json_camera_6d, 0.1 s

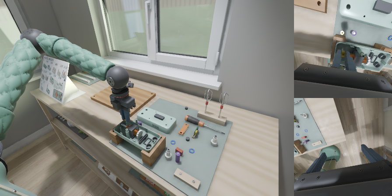R 324 110 222, 7 84 54, 74 32 -59, 110. L -100 94 672, 7 84 54, 79 28 -54, 14. Base. Camera 553, -7 -84 -54
{"right": {"position": [0.324, 0.110, 0.222], "rotation": [0.671, -0.440, 0.597, 0.738, 0.322, -0.593], "gripper": 0.110}, "left": {"position": [-0.100, 0.094, 0.672], "rotation": [0.603, -0.466, 0.647, 0.795, 0.280, -0.539], "gripper": 0.014}, "base": [0.000, 0.000, 0.000]}

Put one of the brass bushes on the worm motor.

{"right": {"position": [0.324, 0.110, 0.222], "rotation": [0.671, -0.440, 0.597, 0.739, 0.322, -0.592], "gripper": 0.110}, "left": {"position": [-0.100, 0.098, 0.674], "rotation": [0.603, -0.466, 0.647, 0.795, 0.280, -0.539], "gripper": 0.000}, "base": [0.000, 0.000, 0.000]}
